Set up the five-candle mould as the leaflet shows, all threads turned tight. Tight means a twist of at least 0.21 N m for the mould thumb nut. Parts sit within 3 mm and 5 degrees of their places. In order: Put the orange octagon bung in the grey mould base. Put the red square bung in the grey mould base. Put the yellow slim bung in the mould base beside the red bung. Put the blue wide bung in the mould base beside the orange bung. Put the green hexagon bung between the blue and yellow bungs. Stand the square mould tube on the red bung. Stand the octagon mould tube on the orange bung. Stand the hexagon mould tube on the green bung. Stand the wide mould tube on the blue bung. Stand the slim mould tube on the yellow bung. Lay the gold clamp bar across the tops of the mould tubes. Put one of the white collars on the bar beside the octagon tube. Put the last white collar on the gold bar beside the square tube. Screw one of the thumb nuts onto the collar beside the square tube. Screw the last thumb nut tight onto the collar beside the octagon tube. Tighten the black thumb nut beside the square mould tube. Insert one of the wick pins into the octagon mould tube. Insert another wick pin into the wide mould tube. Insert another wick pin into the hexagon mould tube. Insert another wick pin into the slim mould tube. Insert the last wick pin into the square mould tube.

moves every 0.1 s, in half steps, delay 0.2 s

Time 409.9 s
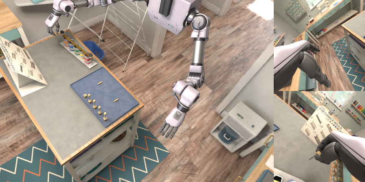C554 R373761559502600500429501429007t514536624i521559626m505559625r488543556l472540551e459722616 L567750373500600500563500577096t515512623i526395624m505394625r484394622l460398603e617744450

R483500525
R494500508500502500500
hold
hold
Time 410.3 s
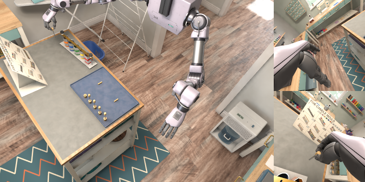C554 R366761571503600500424502435007t514536624i521559626m505559625r488543556l472540551e458718616 L567750373500600500563500577096t515512623i526395624m505394625r484394622l460398603e617744450

B496499500
B483499500
B467498501
B456497501
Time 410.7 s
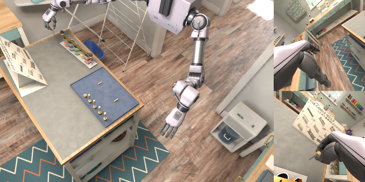C554 R366761571503600500424502435007t514536624i521559626m505559625r488543556l472540551e458718617 L567749373500600500563500577096t515512623i526395624m505394625r484394622l460398603e617744451

B454497501
B460498501
B475499501
B491499501
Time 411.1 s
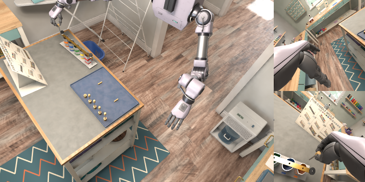C554 R376761584503600500424502435007t514536624i521559626m505559625r488543556l472540551e468719630 L577750387500600500563500578096t515512623i526395624m505394625r484394622l460398603e627744465

hold
hold
Rt503517494i499488495
hold
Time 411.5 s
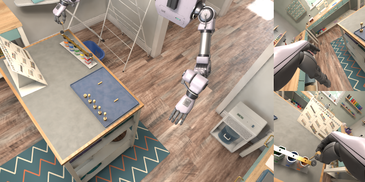C554 R379761589503600500424502435007t514536624i521559626m505559625r488543556l472540551e471718636 L582750392500600500563500578096t515512623i526395624m505394625r484394622l460398603e631744470

hold
R500520498498500498500
R502540498496500498500
R502540498496500498500
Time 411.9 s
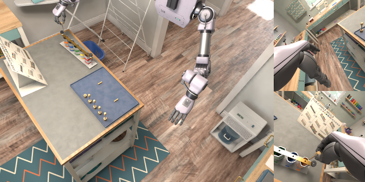C554 R379761589503600500424502435007t515536624i521559625m505559625r488543556l472540551e471719635 L581750392500600500563500578096t515512623i526395624m505394625r484394622l460398603e631744470

R500528500
R500516498
R500508500
R500502500
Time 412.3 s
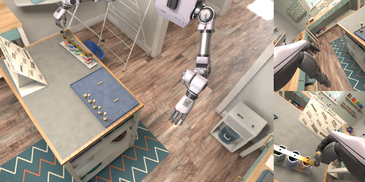C554 R380769588504600497424501435007t515536624i521559625m505559625r488543556l472540551e472722633 L581750392500600500563500578096t515512623i526395624m505394625r484394622l460398603e631744470

hold
R500500500
hold
hold
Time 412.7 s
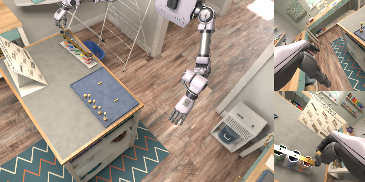C554 R380770588504600497424501435007t515536624i521559625m505559625r488543556l472540551e472723633 L581750392500600500563500578096t515512623i526395624m505394625r484394622l460398603e631744470

R502504502
R504506502502500502500
R504508502
R502510502
R500512502
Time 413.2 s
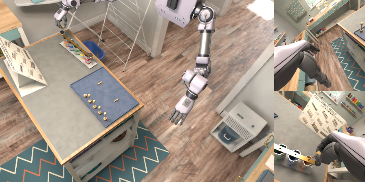C554 R380771589503600498424501435007t515536624i521559625m505559625r488543556l472540551e472723634 L581750392500600500563500578096t515512623i526395624m505394625r484394622l460398603e631744470

R500512500
hold
R500502500
hold
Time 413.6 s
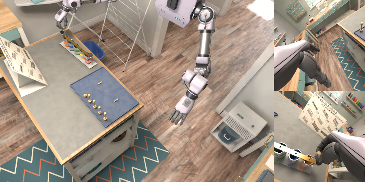C554 R380773589503600498424501435007t515536624i521559625m505559625r488543556l472540551e473724633 L581750392500600500563500578096t515512623i526395624m505394625r484394622l460398603e631744470

hold
hold
hold
R500500498
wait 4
R500518500
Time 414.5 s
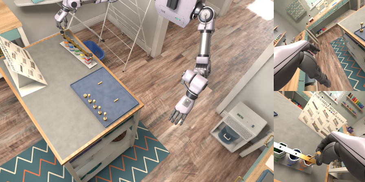C554 R380774589503600498424501435007t515536624i521559625m505559625r488543556l472540551e473724633 L581750392500600500563500578096t515512623i526395624m505394625r484394622l460398603e631744470

R500538500
R502548498
R500546500
R500546500
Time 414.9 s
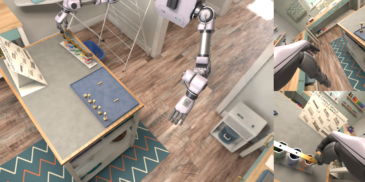C554 R380778589503600498424501435007t515536624i521559625m505559625r488543556l472540551e473726631 L581750392500600500563500578096t515512623i526395624m505394625r484394622l460398603e631744470

R500544500
R500536500
R500526500
R500518500
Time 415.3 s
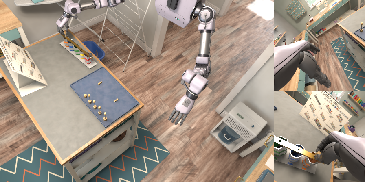C554 R380788589503600498424501435007t515536624i521559625m505559625r488543556l472540551e474730626 L581750392500600500563500578096t515512623i526395624m505394625r484394622l460398603e631744470

R500516500
R500510500
hold
hold
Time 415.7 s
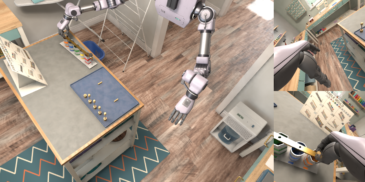C554 R381793589503600498424501435007t515536624i521559625m505559625r488543556l472540551e474732624 L581750392500600500563500578096t515512623i526395624m505394625r484394622l460398603e631744470

R500502500t503513496i499491497m500496498
R500500500t501504499i500497499m500499500
Rt500499500i500501500m500501500
hold
Ri500501500m500501500
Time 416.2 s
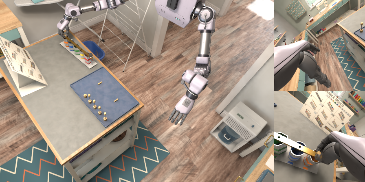C554 R380793589503600498424501435008t515535625i521559625m505559625r488543556l472540551e474732623 L581750392500600500563500578096t515512623i526395624m505394625r484394622l460398603e631744470

Rt500499500m500501500
Rt500497500i500503500m500503500
Rt500492500i501506500m500507500r500499503l500499502
Rm500507500r500499505l500498505
Rt500496500m500504501r500499505l501498505
R500488500r500499505l500499505
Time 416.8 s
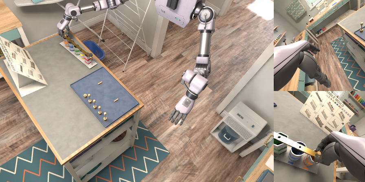C554 R380793589503600498424501435018t515530625i522563626m505563625r488542556l472540551e474732623 L581750392500600500563500578096t515512623i526395624m505394625r484394622l460398603e631744470

R500466500m500499500r500499505l500500504
R506452488r500499504
R517454459500496500500
R528466433500494500500t501499500i500501500m500501500
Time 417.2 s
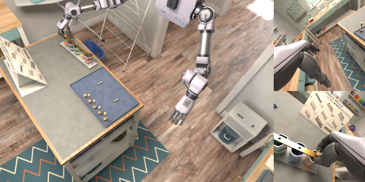C554 R380789589503600498424501435025t514526625i522567626m505567626r489541563l473538558e474731626 L582750392500600500563500578096t515512623i526395624m505394625r484394622l460398603e631744470

R535482415500494500500
R541496407500494500500
R541502403500494500500
R539500405500494500500
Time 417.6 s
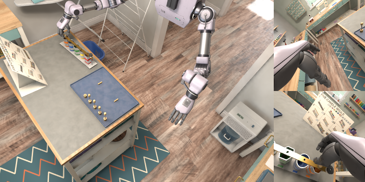C554 R386782576503600499427501432027t515526625i522567626m505567625r489540566l473538559e476733626 L581750392500600500563500578096t515512623i526395624m505394625r484394622l460398603e631744470

R539500405500494500500
R539500403500494500500
R539500403500494500500
R539498407500492502500
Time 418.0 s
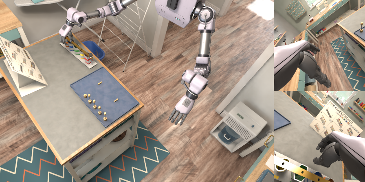C554 R395782555503600499430501429027t515525625i522567626m505568625r489540566l473538559e479741613 L581750392500600500563500578096t515512623i526395624m505394625r484394622l460398603e631744470

R541500405500492502500
R539500407500494500500
R539500405500494500500
R539500405500494500500
